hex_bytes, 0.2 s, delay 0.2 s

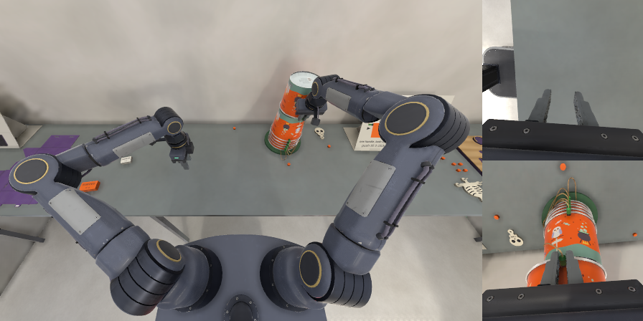R 277 519 607, 0 92 40, -100 0 1, 11. L -224 583 406, 0 100 0, 0 0 100, 36. Base. Head 0 54. Camera 776, 0 81 58, 100 0 0

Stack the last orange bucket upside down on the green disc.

8C08219A9800800800FF97FC802800800800800AC9800800800800800
